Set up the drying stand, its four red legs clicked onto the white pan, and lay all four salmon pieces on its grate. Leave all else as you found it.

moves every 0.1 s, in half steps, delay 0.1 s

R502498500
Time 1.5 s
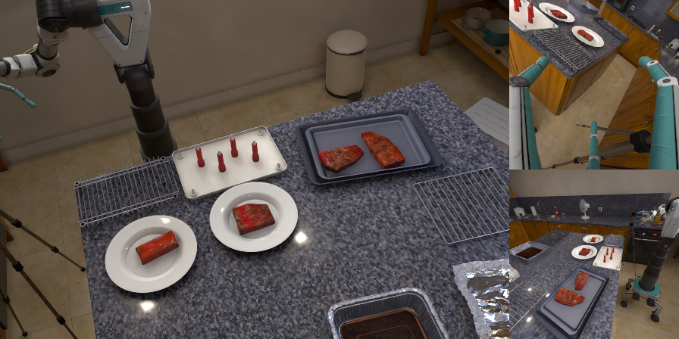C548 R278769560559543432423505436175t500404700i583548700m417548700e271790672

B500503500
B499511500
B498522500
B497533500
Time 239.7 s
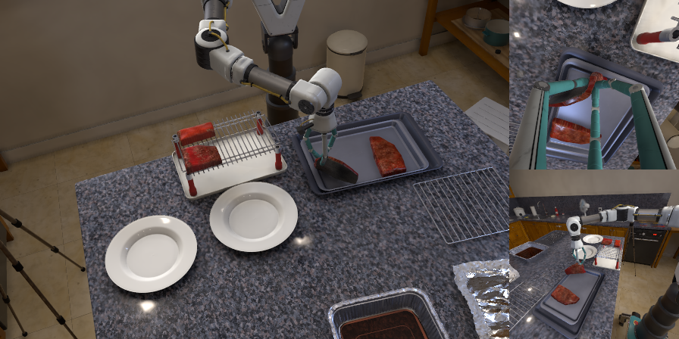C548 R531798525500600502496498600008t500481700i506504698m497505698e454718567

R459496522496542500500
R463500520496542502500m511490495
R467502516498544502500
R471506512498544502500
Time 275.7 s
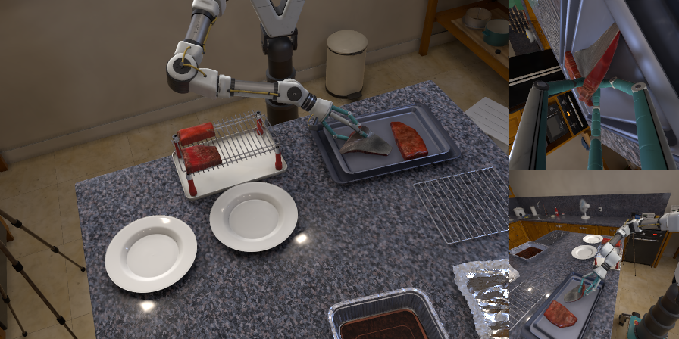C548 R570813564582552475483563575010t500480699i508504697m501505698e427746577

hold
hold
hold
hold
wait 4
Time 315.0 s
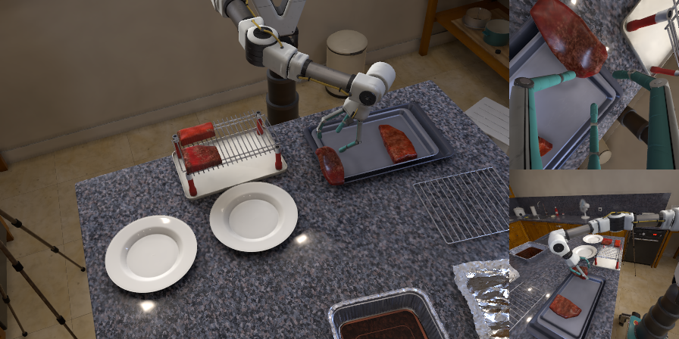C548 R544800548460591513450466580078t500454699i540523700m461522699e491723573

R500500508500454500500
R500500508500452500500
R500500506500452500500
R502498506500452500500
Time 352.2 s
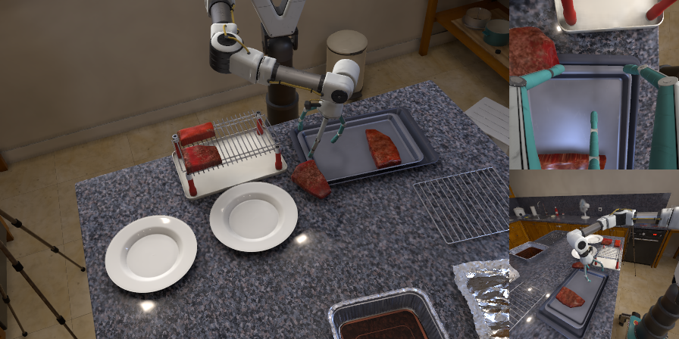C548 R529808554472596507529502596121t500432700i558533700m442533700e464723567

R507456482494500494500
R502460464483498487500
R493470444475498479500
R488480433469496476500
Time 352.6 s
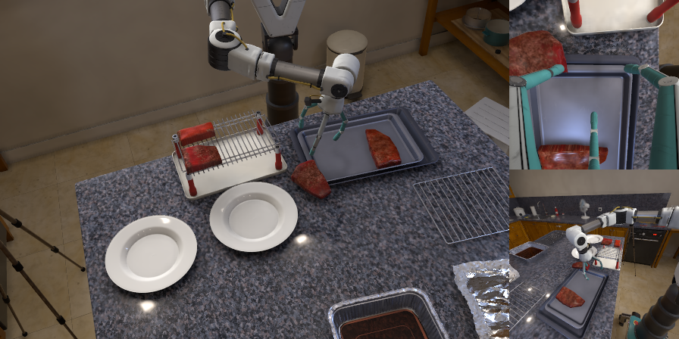C548 R530802551475597503529504596124t500431700i560534700m440534700e462719567

R486484431466496474500
R486486433466496474500
R489490441471496476500
R491492454477498481500
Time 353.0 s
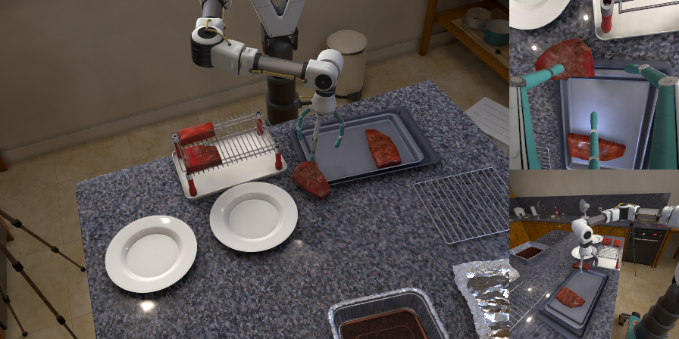C548 R529799536492598481529520594125t500431700i560534700m440534700e447716567

R496494470485498487500
hold
R502498498
hold
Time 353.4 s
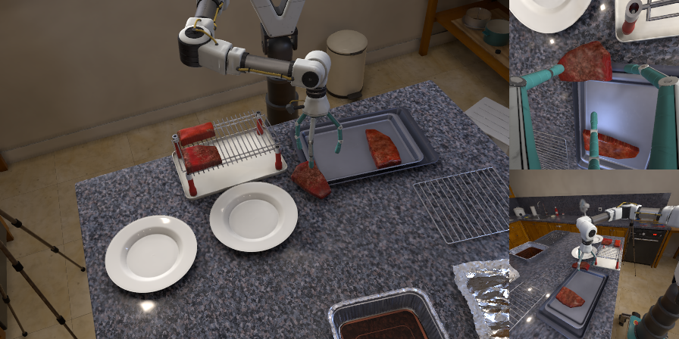C548 R528798530500596473529526592125t500431700i560534700m440534700e443716568

hold
R502500496500488498500
R503500488500476496500
R505500482502466494500
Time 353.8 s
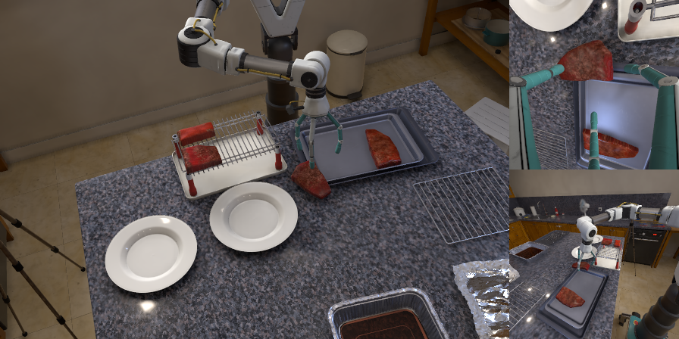C548 R528798529501596473526526593125t500431700i560534700m440534700e442716568

R507498478502460492500
R507498478503456490500
R505498476501454490500
R505500476501454490500
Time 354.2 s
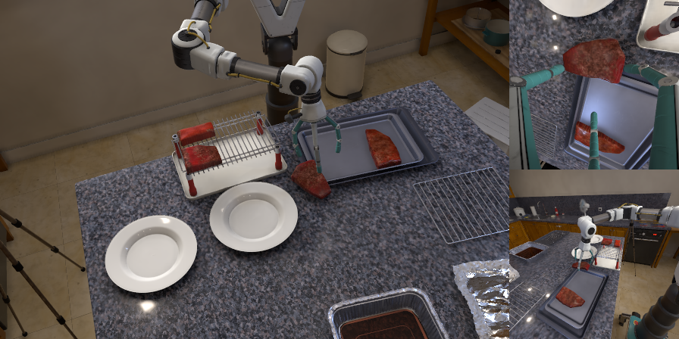C548 R530798525512596476504523597125t500431700i560534700m440534700e438718569

R507500474501456490500
R509500473501456490500
R509500475501454490500
R507498476501454490500
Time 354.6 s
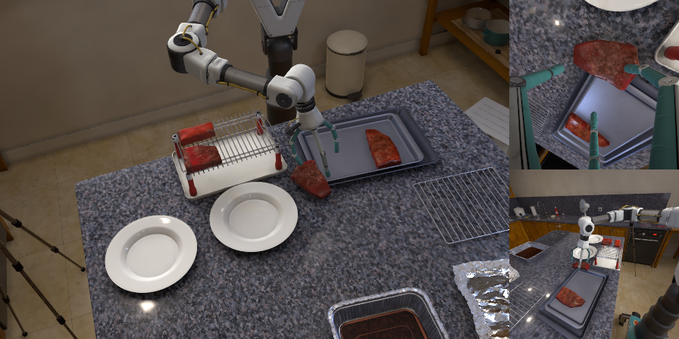C548 R532799520525595484475523594125t500431700i560534700m440534700e434723570

R503500476501456490500
R479512487502464492500
R454526501502474494500
R445538513500486496500
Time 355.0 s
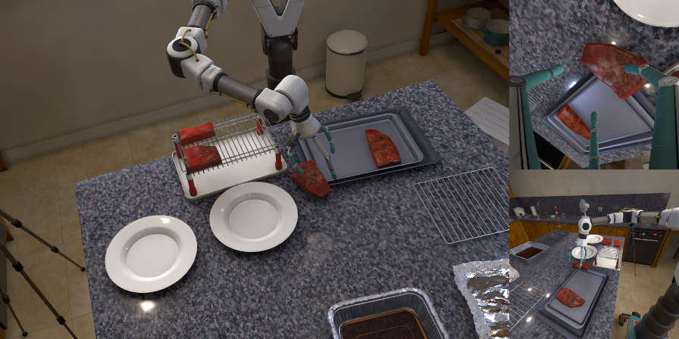C548 R530800517532594491457523587125t500431700i560534700m440534700e433726571

R451540515500494498500
R473542514
R492536506
R510524507
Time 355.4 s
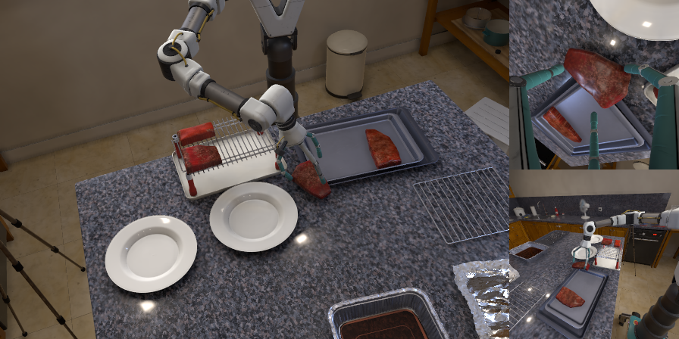C548 R523808519534594493453523585125t500431700i560534700m440534700e425732574

R520508507
R527496509
R529492508
R531488508i497499500
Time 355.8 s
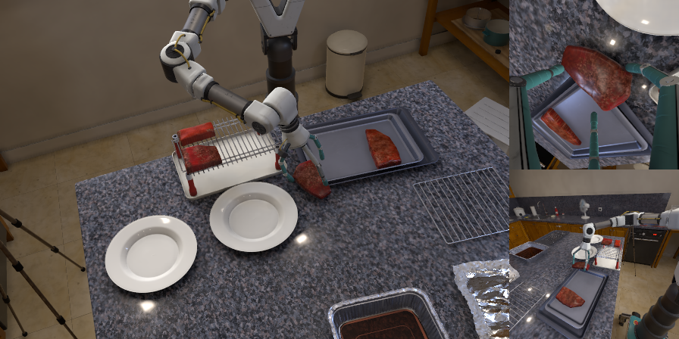C548 R526809520533594493453523585128t500431700i564536699m440534700e427732573

R529488508i494499501e516492493
R529488508i492498501
R527488511i490498501
R521492509i488497501
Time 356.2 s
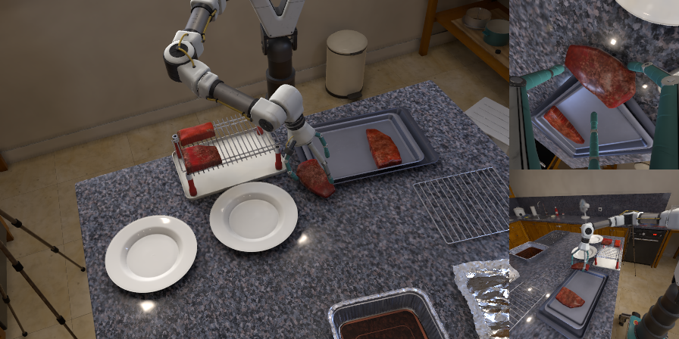C548 R530808521533594493453523585129t500431700i566536699m440534700e430731572

Ri488497501
Ri489497501
Ri490497501
Ri490497501
hold
R506494506500500500500t500502500i495498501m501500500
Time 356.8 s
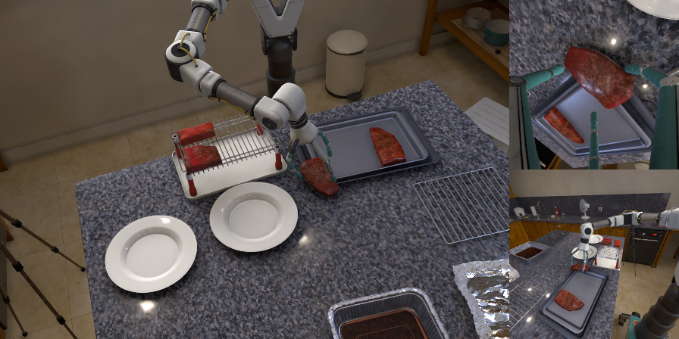C548 R531808521533594493453523585125t500431700i560535699m440534700e431730571

R509480514494496508500t500508500i498499501m506497500
R511468525489492515500t500512500i499499501m509495500
R517472547481484515500t500512500i499500500m509495500
R518488569477474511500t500512500i499501500m509495500
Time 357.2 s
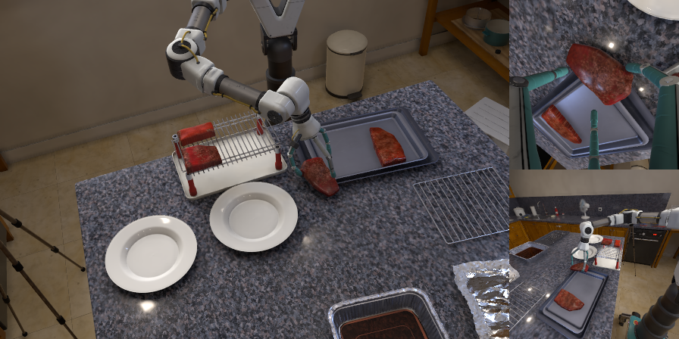C548 R532804524527595488448525582113t500443700i564535699m449530700e432726570

R517502583474466509500t500512500i499501500m509494500
R517504587474464507500t500511500m510494500
R517506587476462507500t500505500i496500501m509495500
R519508587476464507500t500503500i495499502m504498500
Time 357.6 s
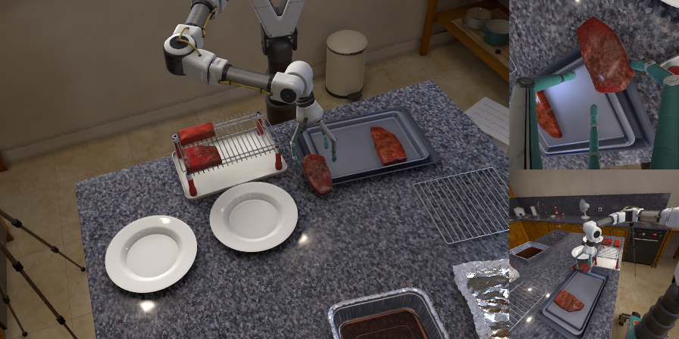C548 R534805536526595480433532567103t500456700i572539698m459524700e431724571

R517510579478466507500t500504499i488495503m504498499
R516514567480472505500t500518497i468483504m520489496
R513520547484480505500t500509499i482490504m512493498
R512526531486488505500t500523495i461477502m530483492e508502498
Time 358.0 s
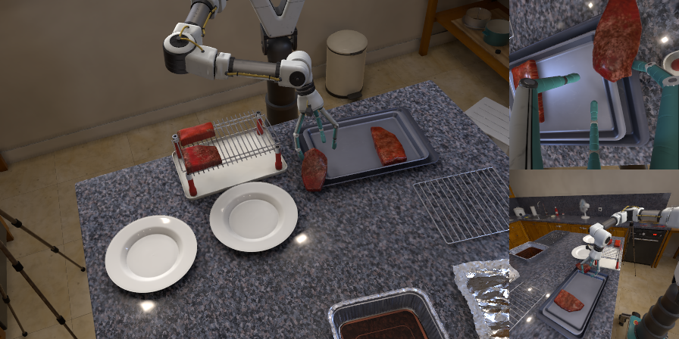C548 R536807548526592472420537547074t500470698i562538700m475514697e431723571

R509520516t500509499i486489501m511494499
Rt500485502i474481498m483509503
Ri483485497
Ri486490497
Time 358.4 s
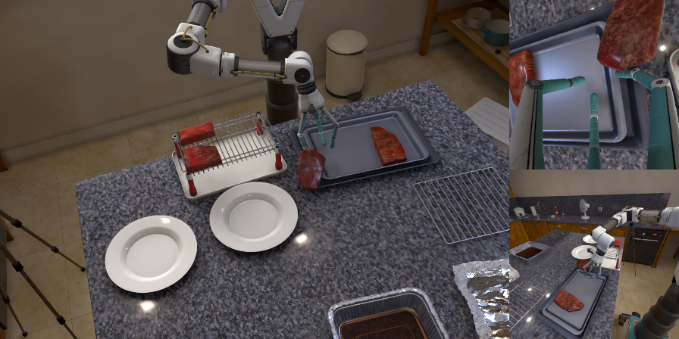C548 R537810550526591469418538543064t500462699i536520699m469518699e433723570

R500498502i499500500
Ri505504501
hold
hold
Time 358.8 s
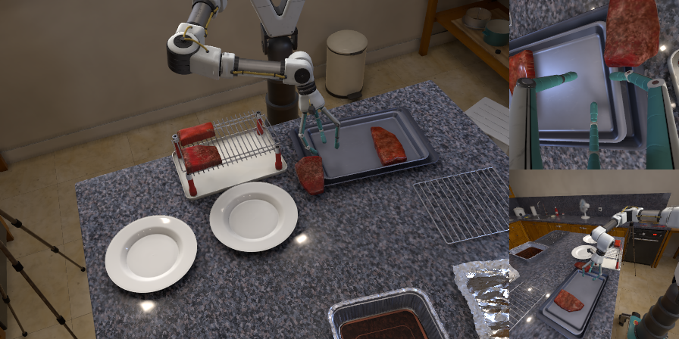C548 R537810550526592469418538543071t500458699i536520699m463521699e432723570

hold
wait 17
R502506504496494496500t500499500i502501500m499501500
R504514504490490495500t500497500i503502500m498502500
R504520504488484495500t500496500i503502500m497502500
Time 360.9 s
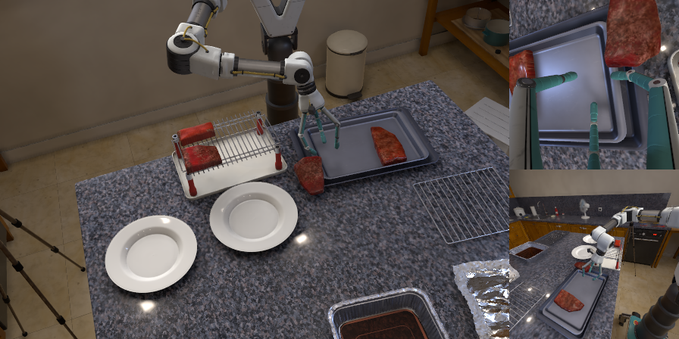C548 R537810550526591469418538542072t500457699i537521699m463521699e432723570

R506516504488482497500
R506514500490480497500t500496500i504503501m496502500
R506512498494480496500t500498500i503503501
R506512494498482498500t500494500i507506501m491507501
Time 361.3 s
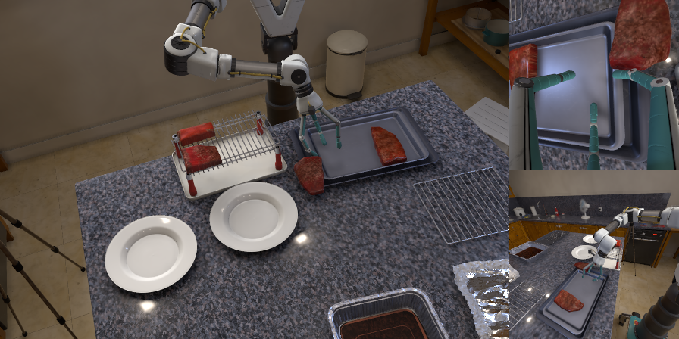C548 R538812550532588465415543531078t500453699i540522699m462521698e430725571

R507510490502484500500t500499500i504505501m492507501
R509510489504486502500t500494500i509508501m486511501
R509510487506486504500t500499500i505506501m488510502
R509510489506486504500t500494500i510509501m483513501
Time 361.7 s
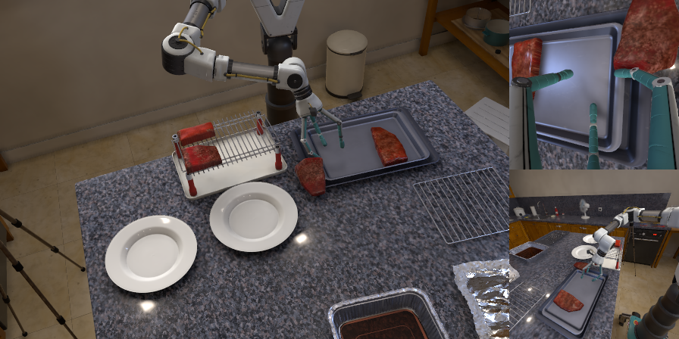C548 R540812549536588468413544522085t500449699i544524699m460521698e428724572

R509510487506488502500t500500501i508505501m486512501
R511512487506488500500t500495500i515507501m482515500
R511512485506488500500t500499500i514503501m486512500
R511514483504488500500t500494499i520505501m482514499
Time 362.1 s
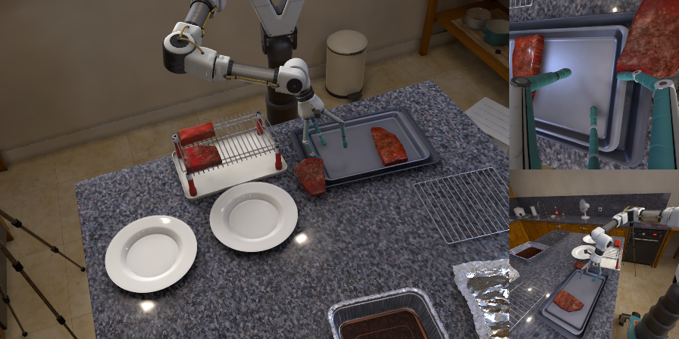C548 R541811547536589474411541518095t500445700i542531698m453526699e430724571

R511514483504488502500t500499500i519503502m486511500
R513514483504488500500t500494500i525506501m482513499
R513514485504488500500t500499500i523503501m486511499
R513516483504488500500t500494500i531500500m483512498
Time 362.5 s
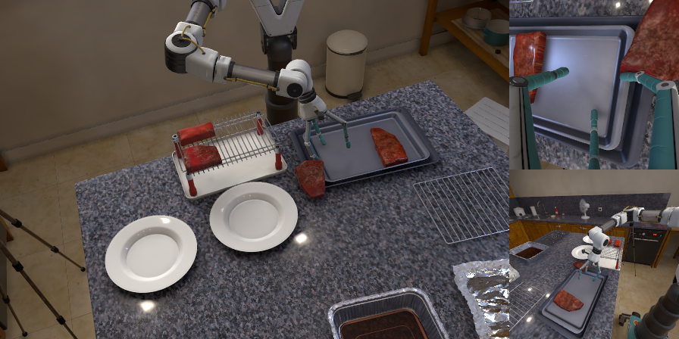C548 R542810546535591478409539514111t500439699i545538699m444533700e432723570

R513516485504488500500t500497500i529497499m487509498e502508500
R513516483t500492500i535499498m484511497
R513516481502490498500t500489500i537505496m481513497
Rt500486500i540505494m477514496
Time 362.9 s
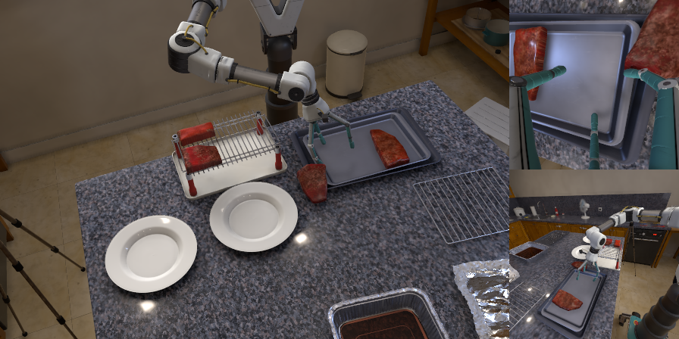C548 R544811545534592482408537511124t500434699i554538700m437537699e434723570

Ri539504493m479513497
Ri538502492
Ri538501491m489509497
Ri538501491m493507498
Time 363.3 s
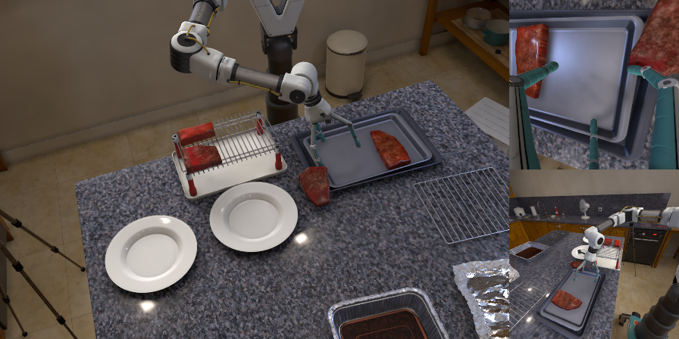C548 R545810544534593484407536511149t500420699i563540701m422544698e435723570

Ri538502490m495506498
Rm497505499
Ri536504490m499504500
Rm501503500
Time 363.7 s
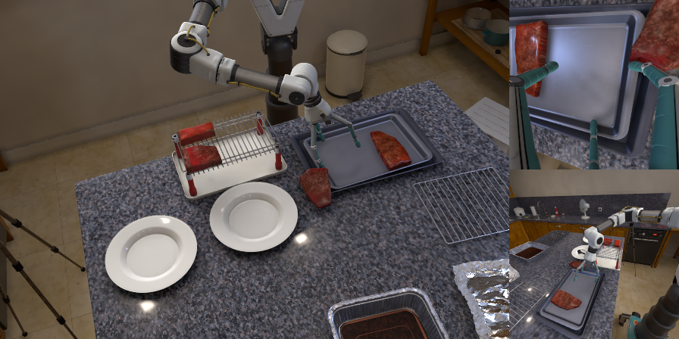C548 R545810544535593486407536511153t500420699i569537700m421544697e435723570

Ri532506490m503502501
Rm505501501
Ri529508490m506501502
R500510492494498498500i527508490m508500502
R500502504496498500500m509499503
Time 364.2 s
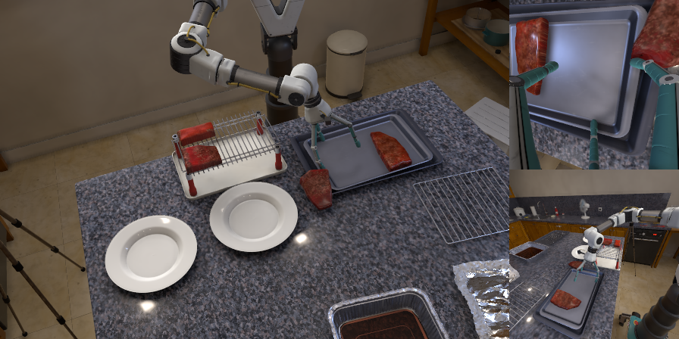C548 R545811545535593486407536510154t500420699i574537700m423544697e435724570

R503494514500498502500i524509491m509499503
R507488522504500506500i519509492m508498502
R513482525512502507500i513508494m505497501
R522480531523502511500i503505498m499497500
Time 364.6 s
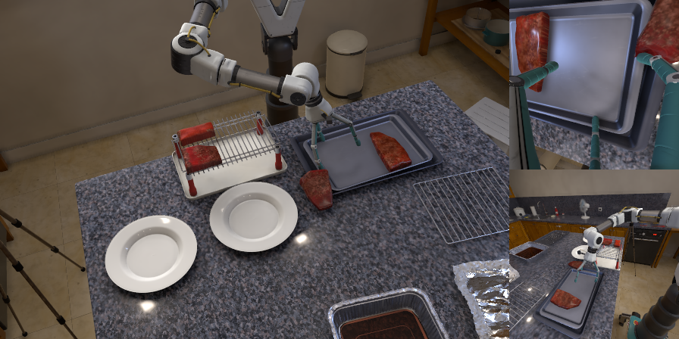C548 R545810547533594489407534510159t500420699i589542694m433543700e436723569

R524486531531502510500i487499504m497498499
R521496525530502506500i478495507
R511506515524502501500i479494506
R496510504514502497500i487496504
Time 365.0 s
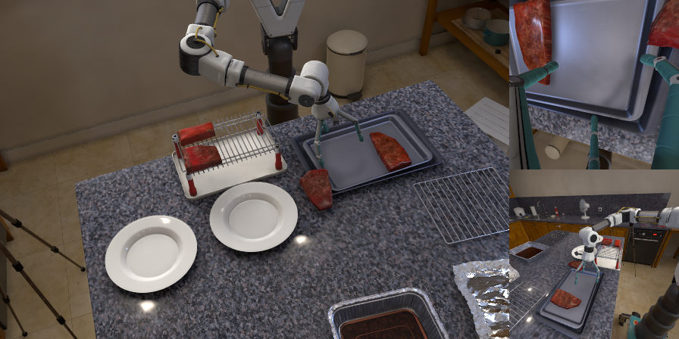C548 R548808553528596506405526517152t500420699i578543697m432540700e443725568

R486510499508502498500
R480504495i498499501
R480500493
R480498495
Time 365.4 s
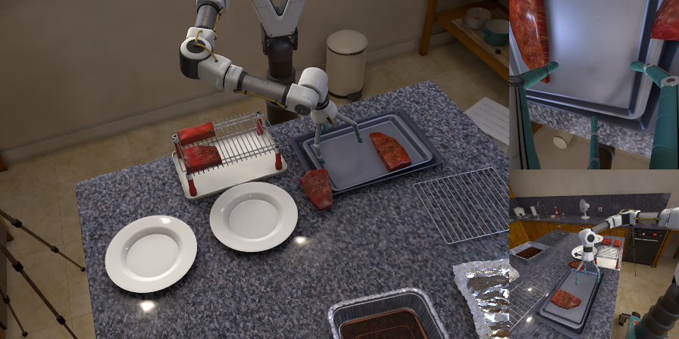C548 R546810552529595510406527520145t500420699i569539700m431540699e440727569

R482500495
Ri503505499
Ri504506499
Ri505507498
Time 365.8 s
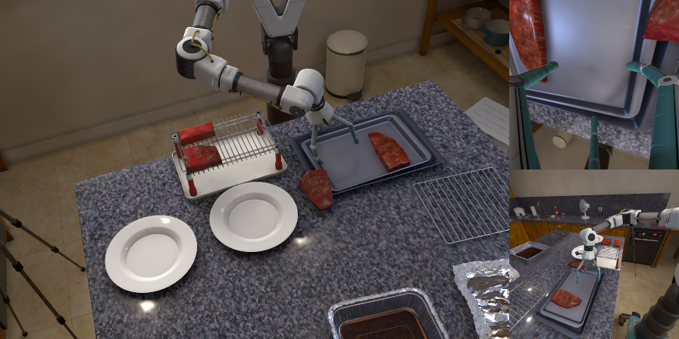C548 R544810551529595510406527519142t500420699i565535701m431540699e438727569

R498500502i506508498
Ri507509498
R500490502500500502500i507509498
R506470504502496502500i507509498
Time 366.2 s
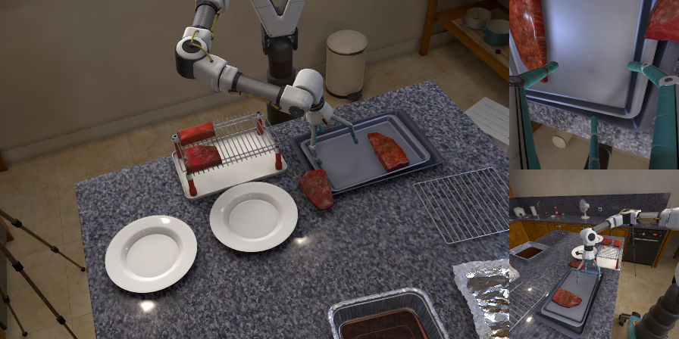C548 R543810551529595510406527519144t500420699i567537700m431540699e438727569

R498458494504496506500i506508498
R471464476504502508500
R444480459505510510500i498497501
R431496454505516510500i496495501
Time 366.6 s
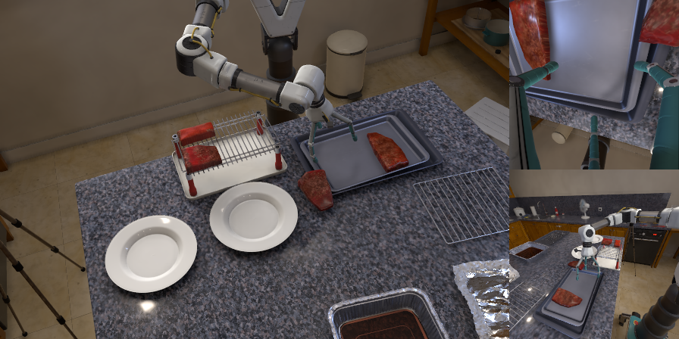C548 R539804548525596512405522520150t500420699i573545698m431540699e437724569

R440506461504514508500i496495501
R460520474502510504500
R483526489502506498500
R500528498
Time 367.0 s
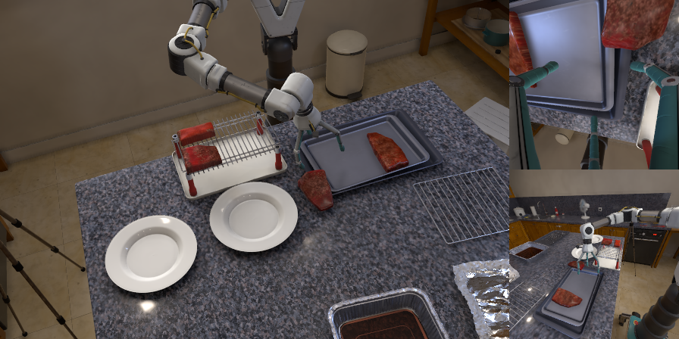C548 R530806542524596513406519527146t500420699i569540699m431540699e434724570

R512520505502502496500
R523510511500500496500
R531502512e514502497
R535498514i498497501e516498497
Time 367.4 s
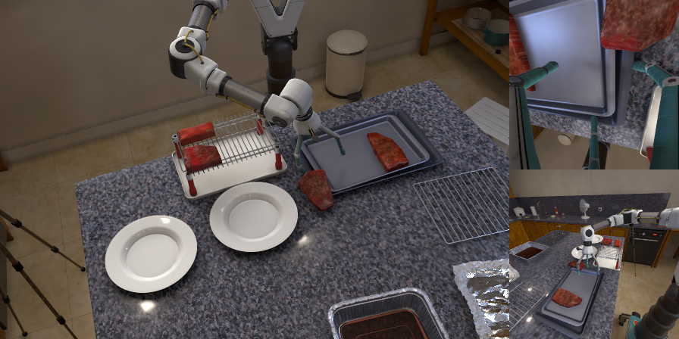C548 R532810543526596513407522528149t500420699i572544698m431540699e433727570

R537496516500500496500i495494502e520500495
R539496518i492490503
R537496518i489487503
R535496516498500498500i489487503
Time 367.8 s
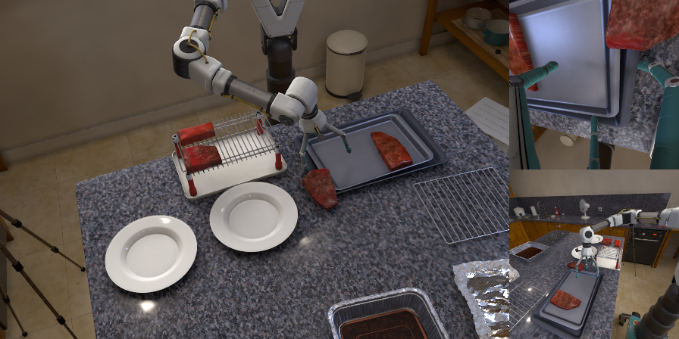C548 R537810545527595513407523529151t500420699i575546698m431540699e437726570

R529496512498500498500i489488503
R521496509i490489503
hold
hold
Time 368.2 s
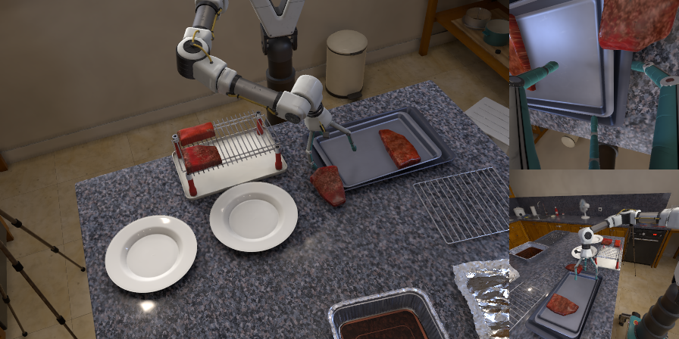C548 R541810546528595512407524529145t500420699i568539700m431540699e439727569

hold
Ri494494501
hold
Ri495495500
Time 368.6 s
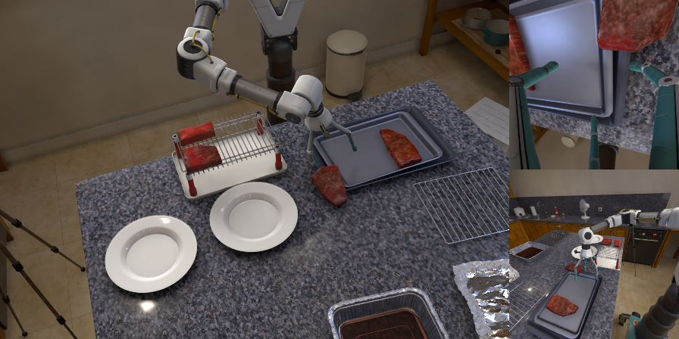C548 R542810546528595512407524529144t500420699i567537700m431540699e439727569

Ri496496500
Ri497497500
Ri498498500
hold
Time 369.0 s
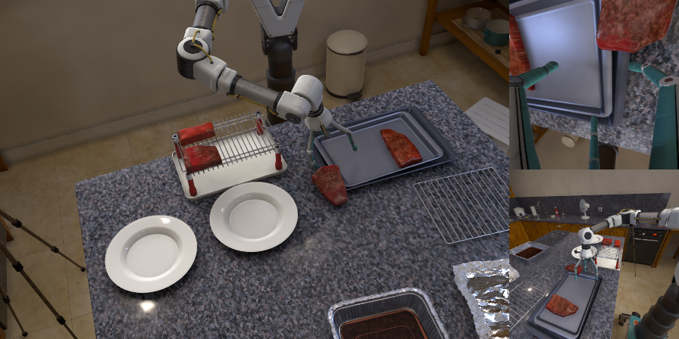C548 R542810546529595513407524529144t500420699i566537700m431540699e439727569

Ri499499500
hold
Ri500499500
Ri501500500
Ri501501500
hold
Ri502502500
hold
R500486502
R498466500498498504500
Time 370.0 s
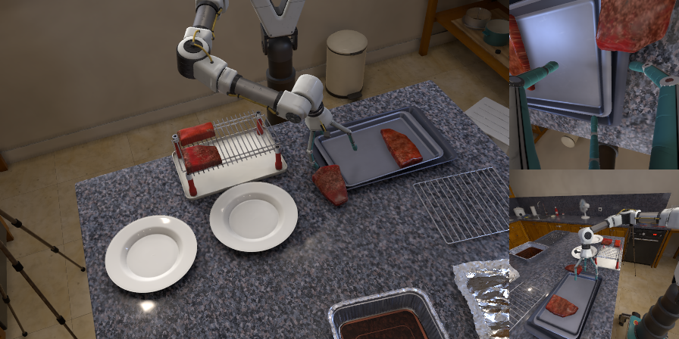C548 R542810546528595512407524529146t500420699i569539700m431540699e439726569

R496456494496492508500t500506500i496498500m505497500
R493464486495482512500t500511500i491495500m510494500
R491480478495472516500t500512500i490495500m511494500
R488490471493466518500t500512500i490495500m511494500
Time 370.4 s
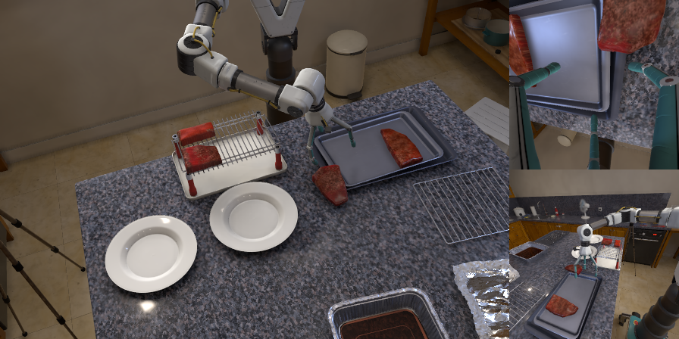C548 R540804545524596512405521524135t500426699i565537700m436537699e441723568

R486496467493462518500t500512500i490495500m511494500
R486498467493460518500t500512500i490494500m511493500
R486498467493460520500t500512500i490494500m511493500
R486500467493460520500t500512500i490494500m510494500
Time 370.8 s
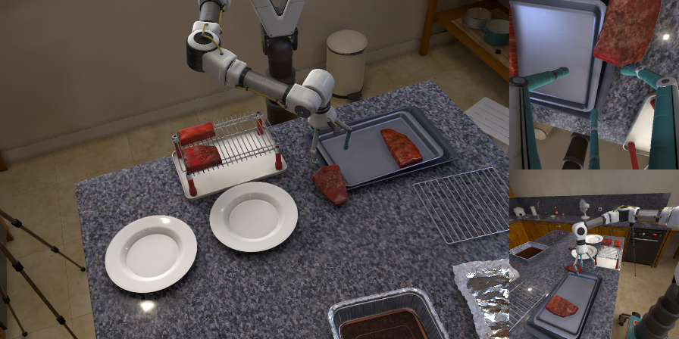C548 R537804538509599512400510499100t500444699i550529700m452528699e451719567

R486500467491460521500t500512500i490494500m511494500
R484500467491460519500t500511500i490494500m509495500
R486498471493462518500t500505500i496497500m504497500
R487500475493466516500t500503500i496497500m503498500
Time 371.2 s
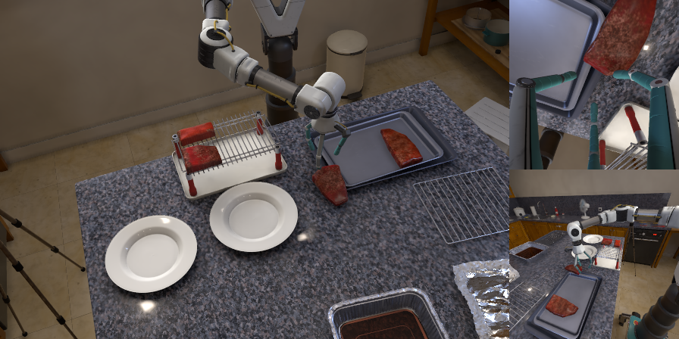C548 R533804532495600508403497474070t500459699i538522700m465521699e459717567

R493502480495474512500t500503499i496498499m504498499
R493504486495482510500t500511498i486492497m514492497
R498508494496490508500t500501500i498499500m502499500
R500510498496494506500t500497501m496502501
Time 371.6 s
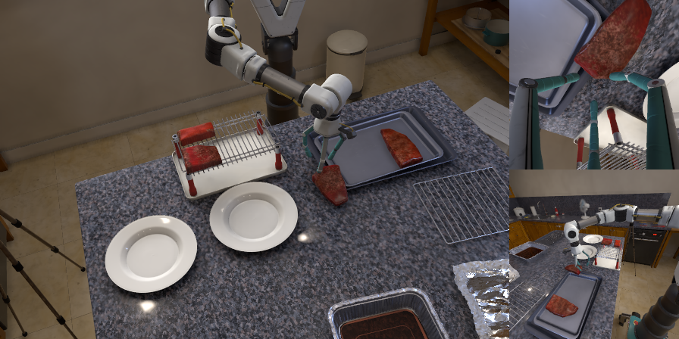C548 R530805528486599504409489460052t500467698i529517698m473515698e464716567

R502512500498498504500
R502514502498500504500
R502512504498500504500
R502506504
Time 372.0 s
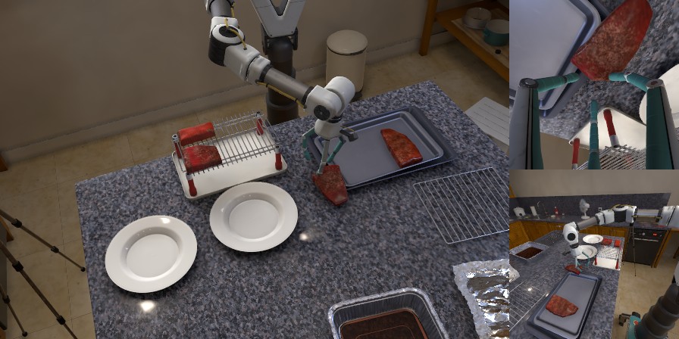C548 R530807527483599503410486459064t500461699i533519699m467519699e466717567

hold
hold
R500508500508498500500
R498516498518496497500
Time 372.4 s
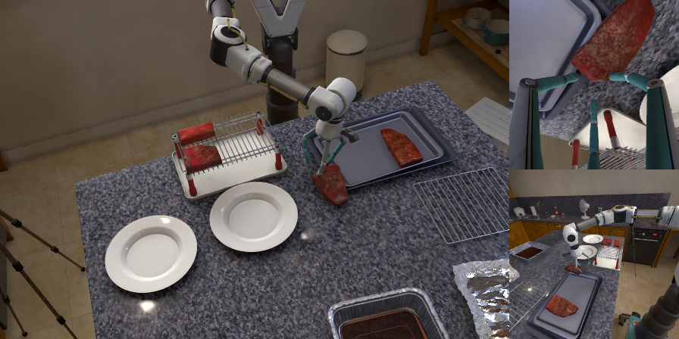C548 R530808527482598503410485459064t500461699i533519699m467519699e466717567

R498524496526494495500
R496522494528496490500
R498522496526496491500
R498520496524498491500t500499500i503498500m499501500
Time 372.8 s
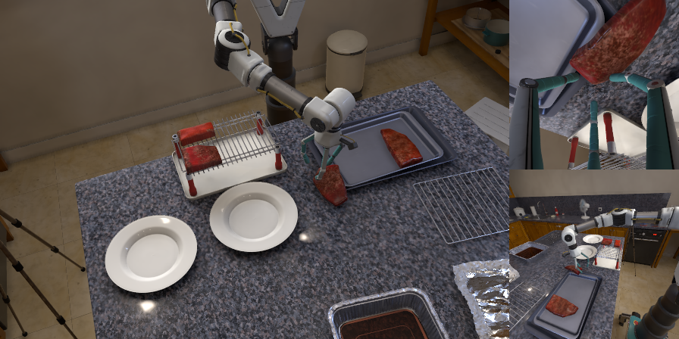C548 R530811527485598514411493455064t500461699i532522699m467519699e469722568

R500524498522498493500i505497501
R502524500520498495500t500499500i507497502
R504526504514500499500i509497503
R504528508508500504500t500498500i512498503m499501500
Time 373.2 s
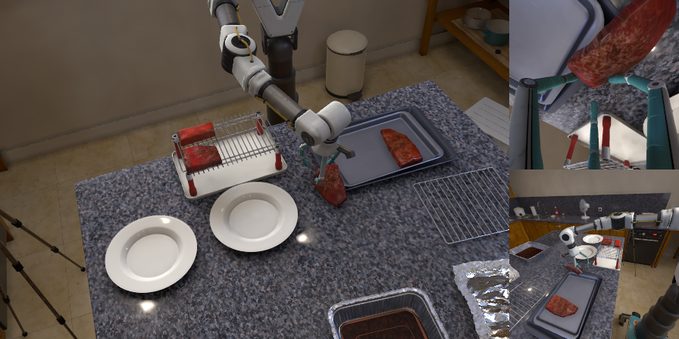C548 R529813526490596527411504454063t500461699i528521697m466520699e476728569

R507528512502504508500i514498504
R509530514499508512500t500497500i517499504m498501500
R511530513495510514500t500495501i519499505
R513532513493512516500t500494501i520498505
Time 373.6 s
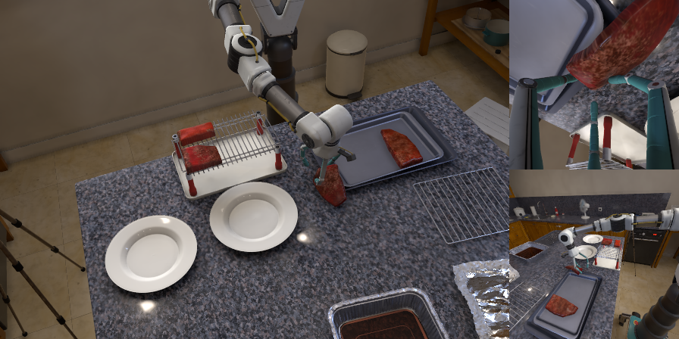C548 R530814526488595527410501457063t500462699i529521697m465521699e479728570

R513534513495514514500t500490502i523499505m497502501
R513536513499514512500t500487502i523499504
R509538510500510508500t500484502i522498503
Rt500481503i521498503m499500500
